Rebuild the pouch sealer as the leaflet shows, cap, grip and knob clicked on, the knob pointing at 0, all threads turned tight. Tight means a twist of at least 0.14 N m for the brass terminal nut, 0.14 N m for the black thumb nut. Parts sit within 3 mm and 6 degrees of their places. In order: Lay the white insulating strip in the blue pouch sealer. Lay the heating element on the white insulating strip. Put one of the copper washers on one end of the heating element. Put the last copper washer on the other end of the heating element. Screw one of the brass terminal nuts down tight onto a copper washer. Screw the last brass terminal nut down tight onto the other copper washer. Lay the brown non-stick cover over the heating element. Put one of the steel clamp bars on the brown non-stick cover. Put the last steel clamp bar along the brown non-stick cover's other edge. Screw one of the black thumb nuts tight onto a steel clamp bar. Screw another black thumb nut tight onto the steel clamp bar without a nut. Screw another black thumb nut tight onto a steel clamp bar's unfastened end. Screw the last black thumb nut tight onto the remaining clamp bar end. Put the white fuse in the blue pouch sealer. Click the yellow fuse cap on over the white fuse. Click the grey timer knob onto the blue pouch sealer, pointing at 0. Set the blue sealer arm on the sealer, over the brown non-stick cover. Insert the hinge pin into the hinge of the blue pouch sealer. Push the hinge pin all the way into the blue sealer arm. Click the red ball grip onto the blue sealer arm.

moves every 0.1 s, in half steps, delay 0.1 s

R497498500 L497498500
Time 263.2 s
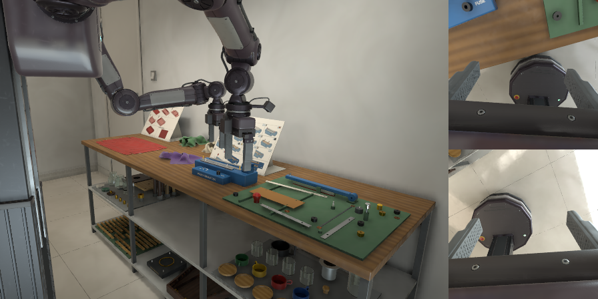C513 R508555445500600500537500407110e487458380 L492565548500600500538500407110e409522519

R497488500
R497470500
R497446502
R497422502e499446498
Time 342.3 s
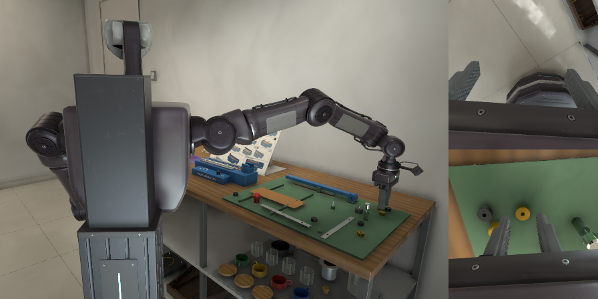C513 R642609497500600500429500429033e566519472 L384649569500600500600500507110e386605482

R498524497
R498520497
R498510497
R496502498
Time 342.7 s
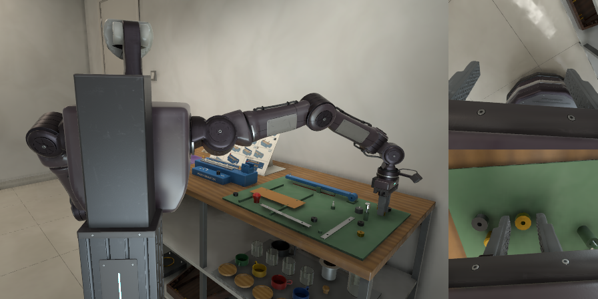C513 R642615496500600500429500429033e566522472 L384649569500600500600500507110e386605482

hold
hold
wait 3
R495496496
hold
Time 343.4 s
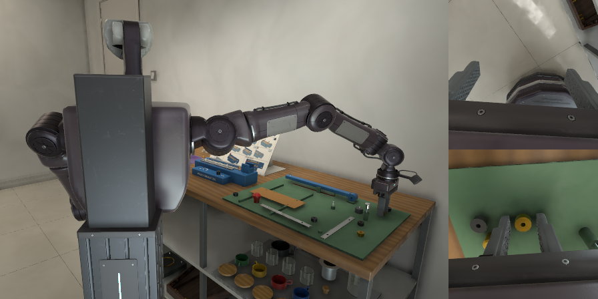C513 R642615496500600500429500429033e566522471 L384649569500600500600500507110e386605482

hold
hold
R496496498500500500467
hold
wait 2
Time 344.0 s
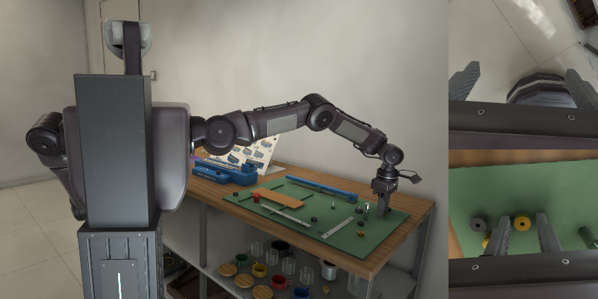C513 R642615496500600499429500429024e566522472 L384649569500600500600500507110e386605482

hold
hold
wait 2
R498480497
R494460499
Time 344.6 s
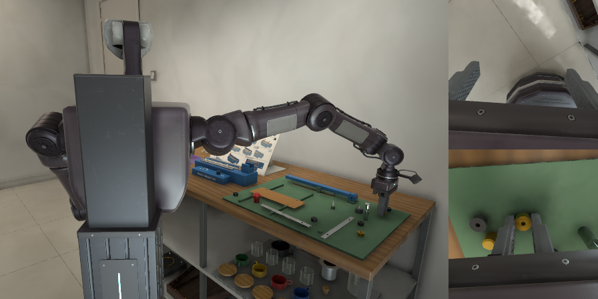C513 R642612497500600500429500429020e566521471 L384649569500600500600500507110e386605482

R483446510502498499500
R466446525500496500500
R446458544500492500500
R429474562500488500500
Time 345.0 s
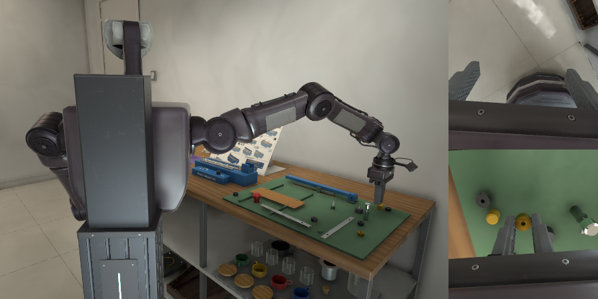C513 R635603502500600500432500427020e563511470 L384649569500600500600500507110e386605482

R425482570500488500500
R423482571501486502500
R422482569501486502500
R423480571500488500500
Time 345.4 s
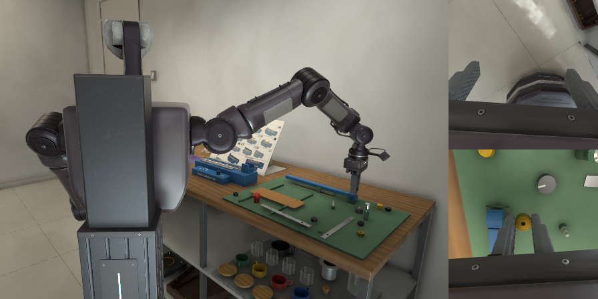C513 R618600518500600500440500420020e559502472 L384649569500600500600500507110e386605482

R423480571500488500500
R423480571501486502500
R422482569501486502500
R425482570500488500500
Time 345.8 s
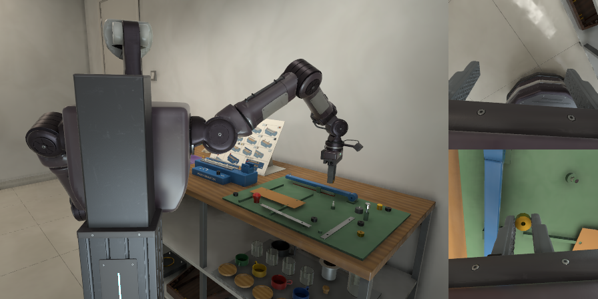C513 R599596536500600500449500414020e554497477 L384649569500600500600500507110e386605482

R425480570500488500500
R423480571501486502500
R423480571501486502500
R422482569500486500500e475498543
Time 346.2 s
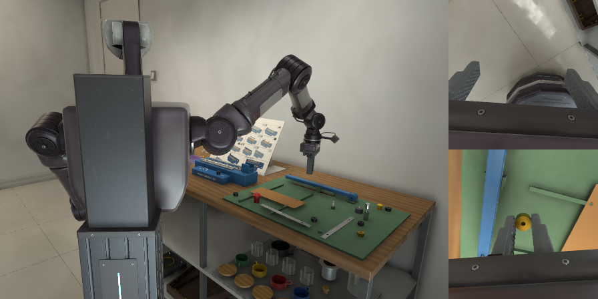C513 R583592552500600500458500409020e548494485 L384649569500600500600500507110e386605482

R423480571500486500500
R425480570500488500500
R425480570502488499500e468506548
R425482567503488500500e475516548
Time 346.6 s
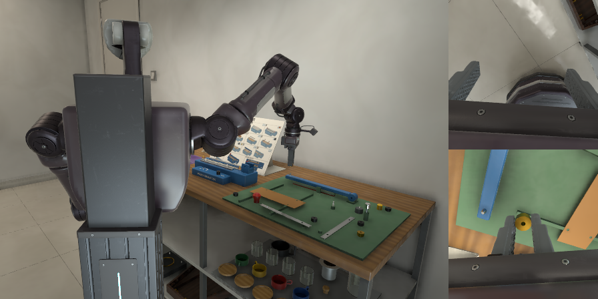C513 R568589565501600499466500406020e541494494 L384649569500600500600500507110e387605482

R433484561501488502500e475518548
R443486551500490500500e474518546
R457488539500492500500
R469490525
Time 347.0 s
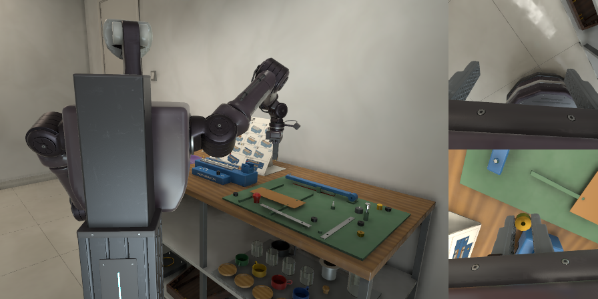C513 R556586577500600499473500404020e536496502 L384649569500600500600500507110e387605482

R483492510503498500500
R494496502
hold
hold
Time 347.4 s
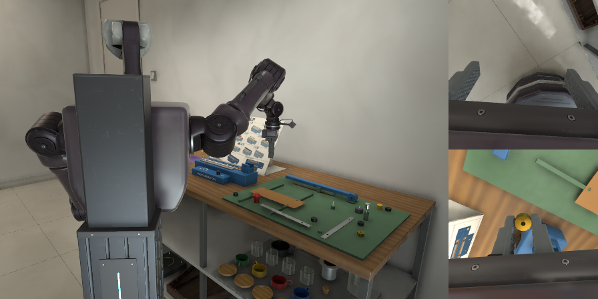C513 R553586579500600501474501403020e535496503 L384649569500600500600500507110e387605482

hold
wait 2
R500496497
hold
hold
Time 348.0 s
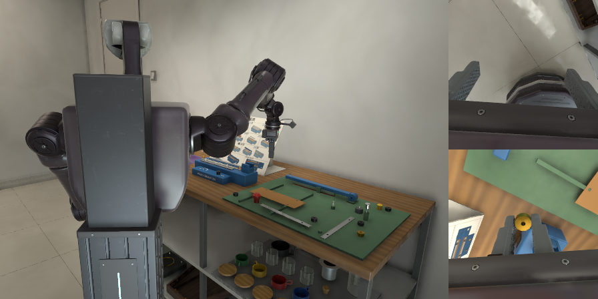C513 R554586579500600501474501404020e535496503 L384649569500600500600500507110e387605482

hold
B501504500
B504515499
B508529499
R490494500499500498500 B511542499
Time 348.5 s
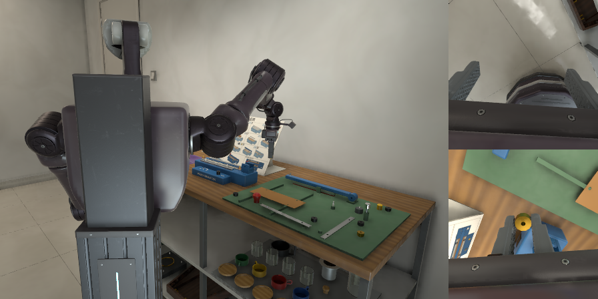C513 R551586579499600501473500404020e529496504 L381648570499600500600501506110e380605484

B513551499
B514553498
B513550498
B510541499
